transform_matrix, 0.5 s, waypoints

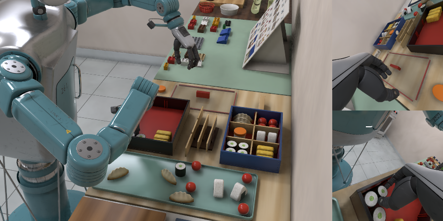R 380 -61 840, -2 0 -100, -27 96 0, 14, tips 14 26 124, 15 67 126, 6 44 68. L 529 259 911, 0 0 -100, -77 64 0, 40, tips 15 -20 124, 21 -74 125, 4 -74 125. Base. Camera 550 -1079 1590, -6 83 -55, 100 6 -1
right matrix: -0.962 -0.272 -0.019 0.380 -0.272 0.962 -0.002 -0.061 0.019 0.003 -1.000 0.840; gripper: 0.014; thumb: 0.014 0.026 0.124; index: 0.015 0.067 0.126; middle: 0.006 0.044 0.068
left matrix: -0.642 -0.766 -0.003 0.529 -0.766 0.642 -0.003 0.259 0.004 0.001 -1.000 0.911; gripper: 0.040; thumb: 0.015 -0.020 0.124; index: 0.021 -0.074 0.125; middle: 0.004 -0.074 0.125
base: 0.000 0.000 0.000

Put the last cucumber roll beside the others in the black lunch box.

right matrix: -0.962 -0.272 -0.018 0.380 -0.272 0.962 -0.002 -0.061 0.018 0.003 -1.000 0.848; gripper: 0.018; thumb: 0.014 0.024 0.124; index: 0.015 0.069 0.126; middle: 0.006 0.044 0.071
left matrix: -0.643 -0.766 -0.003 0.529 -0.766 0.643 -0.003 0.259 0.004 0.001 -1.000 0.911; thumb: 0.015 -0.019 0.124
